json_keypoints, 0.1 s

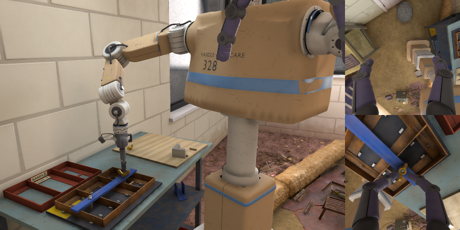R 248 -386 933, 0 0 -100, -42 -91 0, 22, tips 0 -20 146, 0 19 147. L 425 329 1388, 0 0 -100, 0 -100 0, 126, tips 0 75 146, 0 -74 147. Base. Camera 703 485 1391, -61 -75 -25, -77 64 -1
{"right": {"points": [249.0, -386.0, 1053.0, 257.4, -366.6, 933.0, 239.5, -404.9, 933.1], "thumb": [0.0, -19.8, 146.4], "index": [0.0, 19.1, 146.7]}, "left": {"points": [424.9, 329.0, 1507.5, 425.0, 256.2, 1387.4, 425.0, 402.3, 1387.7], "thumb": [0.0, 74.6, 146.0], "index": [0.0, -74.1, 146.5]}, "base": [0.0, 0.0, 0.000]}

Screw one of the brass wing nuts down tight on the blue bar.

{"right": {"points": [248.5, -385.8, 1049.2, 257.9, -367.3, 929.1, 239.1, -405.2, 929.3], "index": [0.0, 19.3, 146.6]}, "left": {"points": [424.9, 328.9, 1507.6, 424.9, 256.1, 1387.5, 424.9, 402.2, 1387.8]}, "base": [0.1, 0.1, 0.000]}
